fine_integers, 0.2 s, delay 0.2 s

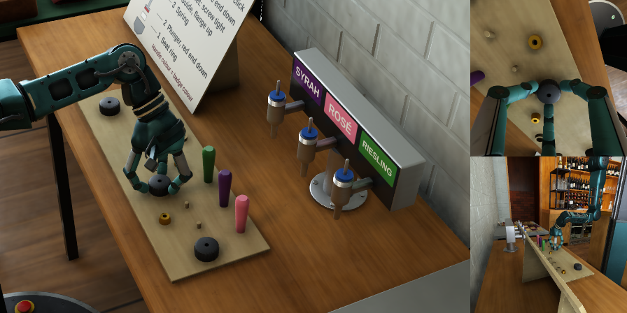R 301 165 29, 0 0 -100, -96 26 0, 43, tips 0 -29 152, 26 15 152, -27 15 153. Base. Camera 709 -799 1010, -20 72 -66, 95 30 4
30102,16456,2894,-19039,24975,6,4308,0,-2890,15207,2591,1496,15236,-2658,1535,15266,0,0,0

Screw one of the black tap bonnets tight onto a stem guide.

30098,16449,2898,-19039,24978,5,2167,0,-1601,14751,938,579,14541,-977,530,14578,-16,-1,5
